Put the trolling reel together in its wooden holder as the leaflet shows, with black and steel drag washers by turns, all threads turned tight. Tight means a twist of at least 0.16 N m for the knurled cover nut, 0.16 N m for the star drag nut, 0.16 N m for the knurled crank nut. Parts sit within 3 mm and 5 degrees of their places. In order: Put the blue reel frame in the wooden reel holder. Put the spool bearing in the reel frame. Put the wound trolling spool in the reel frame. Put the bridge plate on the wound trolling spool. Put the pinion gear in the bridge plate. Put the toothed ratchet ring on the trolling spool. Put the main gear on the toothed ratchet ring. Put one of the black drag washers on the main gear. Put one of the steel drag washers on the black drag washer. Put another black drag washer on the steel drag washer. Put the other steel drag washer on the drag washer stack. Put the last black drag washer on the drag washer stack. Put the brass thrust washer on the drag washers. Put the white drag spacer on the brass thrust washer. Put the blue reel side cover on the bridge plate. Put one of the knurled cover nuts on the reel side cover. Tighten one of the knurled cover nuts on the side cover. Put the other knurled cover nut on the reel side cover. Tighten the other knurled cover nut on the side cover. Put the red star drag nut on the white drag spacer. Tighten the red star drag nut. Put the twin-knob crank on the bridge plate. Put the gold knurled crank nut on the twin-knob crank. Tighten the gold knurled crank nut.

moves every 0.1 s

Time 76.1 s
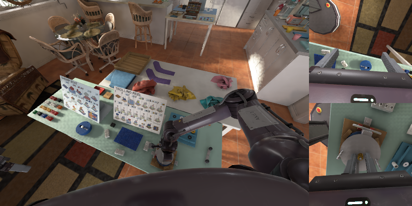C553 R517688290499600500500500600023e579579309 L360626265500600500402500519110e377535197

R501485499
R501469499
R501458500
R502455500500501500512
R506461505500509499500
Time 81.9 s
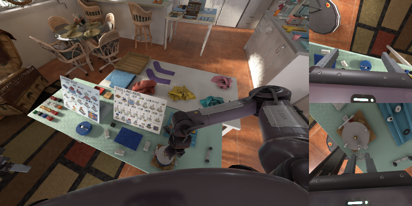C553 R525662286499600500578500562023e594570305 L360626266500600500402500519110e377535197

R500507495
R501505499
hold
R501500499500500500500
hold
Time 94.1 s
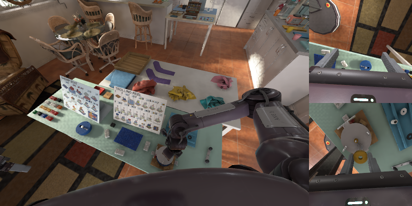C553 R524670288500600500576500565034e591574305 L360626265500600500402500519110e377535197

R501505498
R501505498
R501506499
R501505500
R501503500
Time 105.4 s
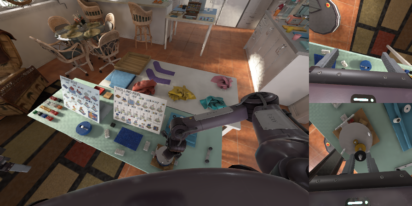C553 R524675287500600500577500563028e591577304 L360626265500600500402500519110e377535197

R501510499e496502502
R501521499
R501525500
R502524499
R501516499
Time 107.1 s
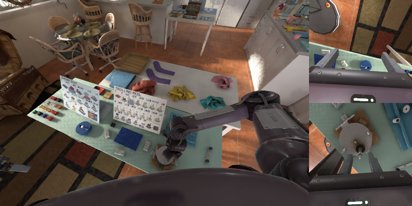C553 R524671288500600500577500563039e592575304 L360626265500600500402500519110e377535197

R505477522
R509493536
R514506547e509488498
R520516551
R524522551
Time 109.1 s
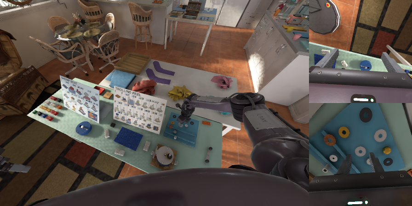C553 R555702352500600500577500564044e584580306 L360626265500600500402500519110e377535196

R501512499500503500500
R501521499500505500500
R501520498500504500500
R500513499
R501506499
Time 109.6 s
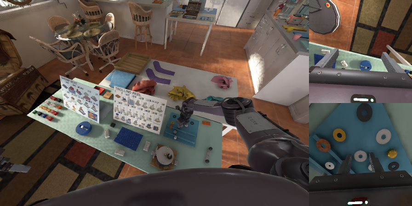C553 R555710351500600500580500560044e578586305 L360626265500600500402500519110e377535196

hold
hold
R501500499500500500484
hold
hold
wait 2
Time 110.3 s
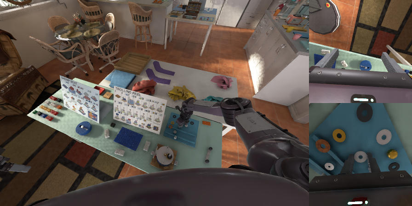C553 R555710352500600500580500560031e578586305 L360626265500600500402500519110e377535196

hold
hold
R501500498500500500497
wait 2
R501485499
R501469497
R497462489501497500500
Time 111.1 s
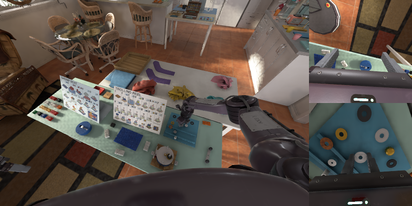C553 R555704351500600500580500560031e583582305 L360626265500600500402500519110e377535196

R492465475500494500500e527474498
R485468463500491500500
R478471455499488500500
R474474451499486500500
R473474452500485500500
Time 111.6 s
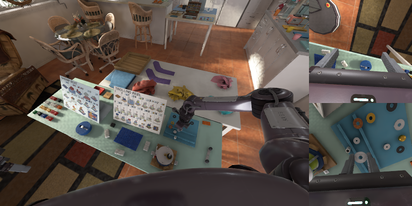C553 R545687332500600500568500574031e596571303 L360626265500600500402500519110e377535197

R474474452500483500500
R474472452499482500500
R477470452499481500500
R480469452500480501500
R483469452499479500500e492491508
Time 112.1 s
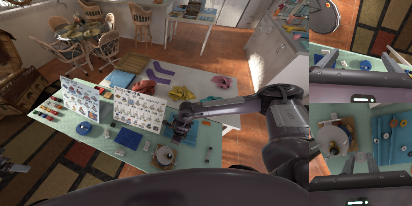C553 R532671305500600501538499592031e598567303 L360626265500600500402500519110e377535197

R487471454499480500500e488492509
R491481461500482500500e488497508
R494493469500486500500
R498502482499492500500
R501506494
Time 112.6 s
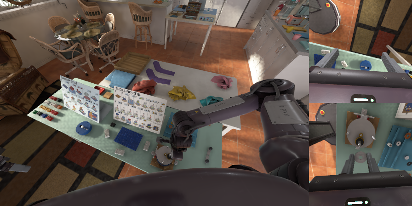C553 R527663287500600500510500600031e593566307 L360626266500600500402500519110e377535197

R501505499
R501502499
hold
hold
R495504500
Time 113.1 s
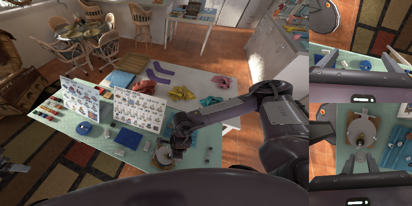C553 R526664287500600500510500600031e592566307 L360626265500600500402500519110e377535197

R491509500
R492512500
R495512500
R499510500
R501507499
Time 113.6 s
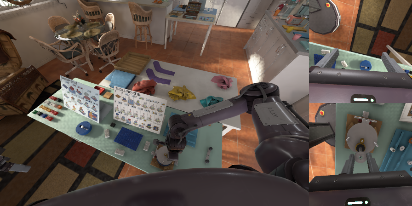C553 R523670287500600500510500600031e588570308 L360626265500600500402500519110e377535197

R501505499
R501505499
R501506499
R501506499
hold
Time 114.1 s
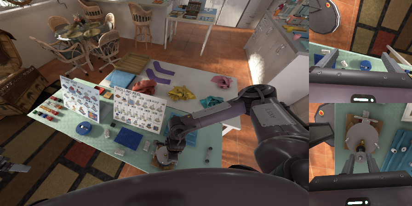C553 R523674287500600500510500599031e588572308 L360626265500600500402500519110e377535197

hold
hold
R501501499
R501503500
hold
R501501499
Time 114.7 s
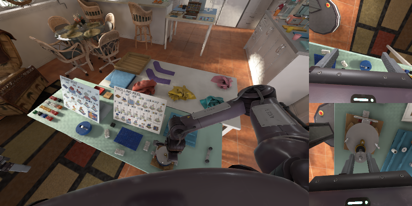C553 R523674288500600500510500600031e588572307 L360626265500600500402500519110e377535197

hold
hold
hold
R502510499
R502521499
R501525499
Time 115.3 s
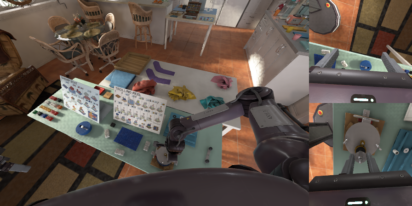C553 R523679288500600500510500599031e587575307 L360626265500600500402500519110e377535197

R500522499
R501515499
R501508499501500500511
hold
hold
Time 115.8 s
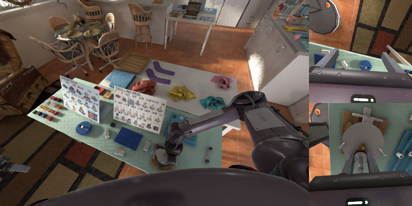C553 R523686287500600500510499600033e585579306 L360626265500600500402500519110e377535197

R501500500
hold
hold
hold
R501486499
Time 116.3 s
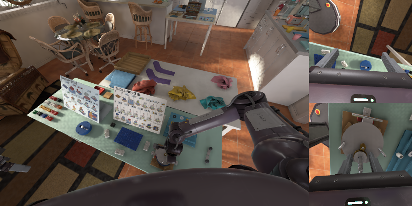C553 R523686287500600500510500600042e585579306 L360626265500600500402500519110e377535197

R501471499
R501462499
R502459500e505479505
R507466507499504500500e510478502
R514477516499508500500e517481496
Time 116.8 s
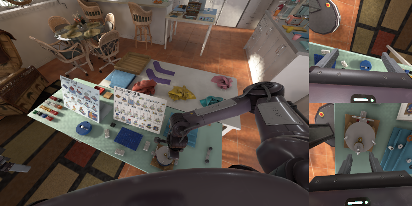C553 R525667290500600500514500599042e590569308 L360626265500600500402500519110e377535197

R524491527500511500500e526484489
R533502534500513500500
R540511536500515500500
R543517535500515500500
R544520533500515500500
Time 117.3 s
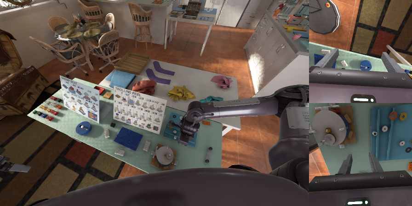C553 R544671309500600500539500592042e605563298 L360626265500600500402500519110e376535197

R544522532500516500500
R545523530501516500500
R546523528501516500500
R547523528500516500500
R547522528500515500500
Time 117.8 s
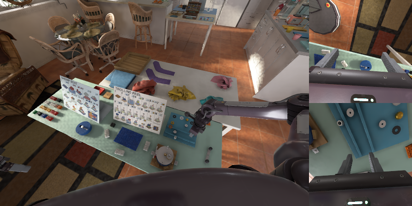C553 R568684325500600499565501576042e612565291 L360626265500600500402500519110e377535197

R546521528501515500500
R542519527501515500500e495506504
R533514522500512500500e493505506
R523508517501508500500e494505505
R512504507
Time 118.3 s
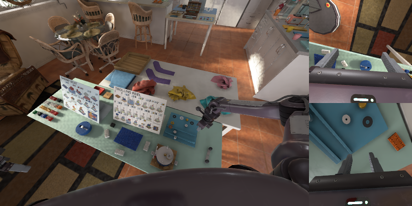C553 R586692337500600500580500560042e610568291 L360626265500600500402500519110e376535196

hold
R500499499500500500500
hold
hold
R500500499 B501500501
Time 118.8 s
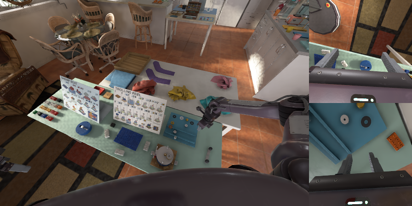C553 R586692338500600500580500560042e610568292 L360626265500600500402500519110e376535197

B505501510
B514502527
B523504544
B529506555
B531506559
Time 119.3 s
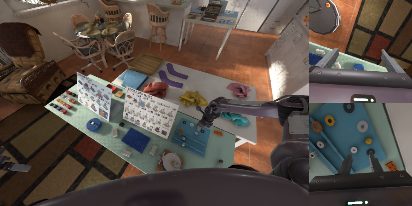C553 R586693338499600500580501560042e611568288 L360626266500600500402500519110e375536199

B529506556
B524505546
B515503530
B505501512
hold
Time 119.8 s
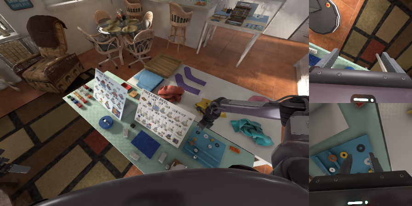C553 R587692336500600500580500560042e611568290 L361626264500600500402500519110e378535195

hold
hold
hold
hold
hold
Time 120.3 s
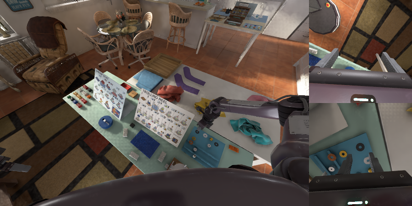C553 R586693338500600500580500560042e610568291 L360626265500600500402500519110e377535196

hold
hold
hold
R501514499500502500500
R501526499500504500500
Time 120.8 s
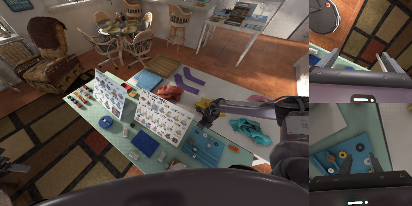C553 R586697338500600500581501559042e608570293 L360626265500600500402500519110e376535197

R500523499
R500512500
R501504499
hold
hold
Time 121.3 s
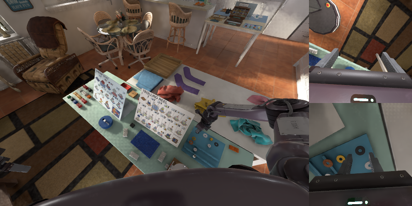C553 R586702337500600500582500557042e606574294 L360626265500600500402500519110e377535197

hold
R500506500
R499512500
R499514500
R499514501501501499500
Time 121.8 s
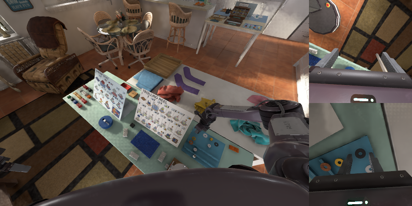C553 R586707338500600500582500557042e603577295 L360626265500600500402500519110e376535197

R500513499
R500510499
R500506499
hold
hold
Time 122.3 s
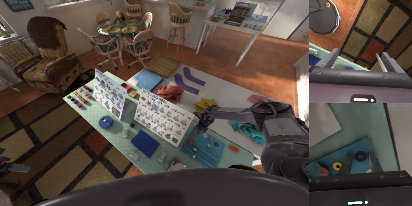C553 R586710338501600500582499557041e600580296 L360626265500600500402500519110e377535197

R501501500500500500484
hold
hold
hold
hold
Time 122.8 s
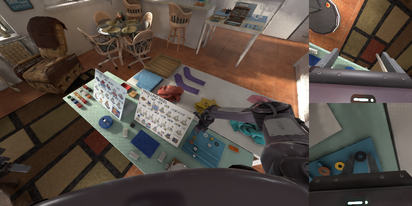C553 R586710338500600500582500557028e600580296 L360626265500600500402500519110e377535197

hold
hold
hold
R501485499501500500496
R501469499501499500500
R501455497500497500500
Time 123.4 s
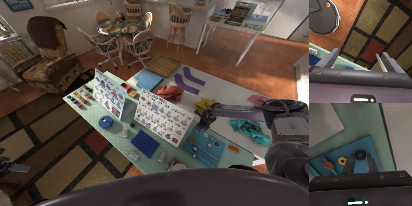C553 R586701337501600501582499558028e604575294 L360626265500600500402500519110e376535196

R500448494499494500500
R498445492499492500500
R494445489499491500500
R488452481499491500500
R482460472499491500500
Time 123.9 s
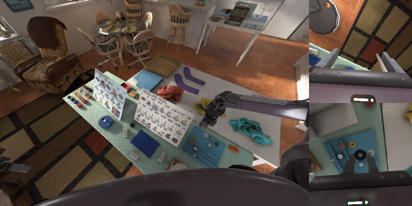C553 R582673331500600501572499569028e617560285 L360626265500600500402500519110e376535197

R476469463500490500500
R472477456500490500500
R472483453499490500500
R473486455499490501500e503494494
R479489464499492501500e502495497
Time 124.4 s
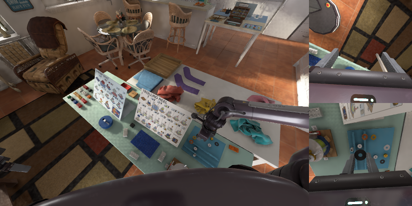C553 R567662309500600501558499582028e623556276 L360626266500600500402500519110e376535197

R486491476500494500500e501499498
R494495488
R499499495
hold
R501500499
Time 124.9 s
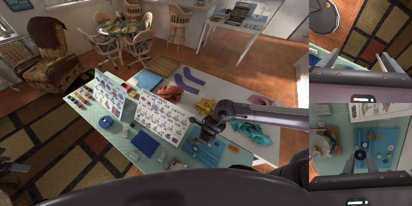C553 R564661304500600501555499584028e623556275 L360626266500600500402500519110e376536197

B499500500
B494504500
B483510499
B470517499
B459523499
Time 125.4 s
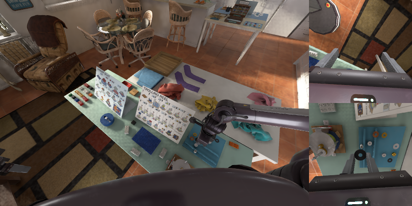C554 R564661302500600500555500584028e623555274 L360626264500600499402500519110e377535196

B452528499
B449530498
B449530498
B453528499
B460523499
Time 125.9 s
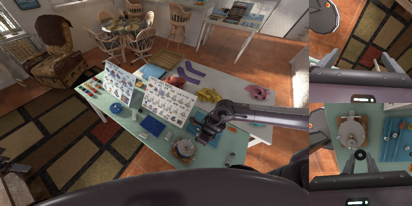C553 R565661305501600501555499584028e625556280 L360626266500600500402500519110e378536201

B469518499
B480511499
B491505500
hold
hold
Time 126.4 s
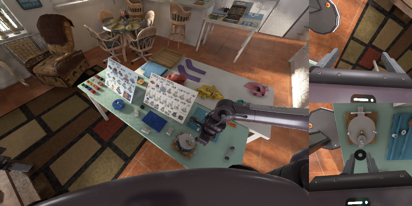C553 R565661305500600501555499584028e623556276 L360626266500600500402500519110e376536198

hold
hold
hold
hold
hold
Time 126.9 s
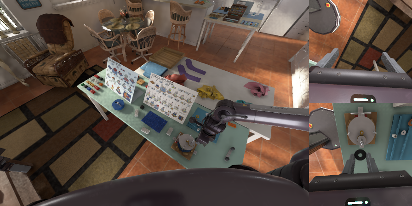C553 R564661304500600501555499584028e623556276 L360626265500600500402500519110e377535197

hold
hold
R502503502500507500500
R503506503499513501500 L501499498
R502508502499510501500
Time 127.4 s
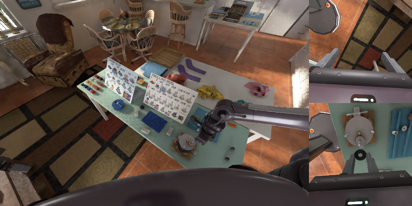C553 R565663305500600500564500577028e623556276 L360626265500600500402500519110e376535197

R501507500
R500504499
hold
hold
R501500499
R501501499
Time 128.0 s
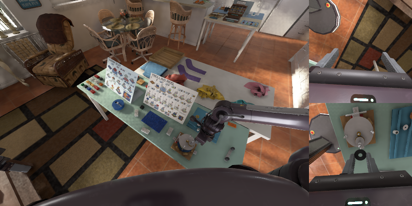C553 R565664305500600500565500576028e622557277 L360626265500600500402500519110e377535197

R498505502501500500500
R494509504
R494512504
R497512502
R500509500
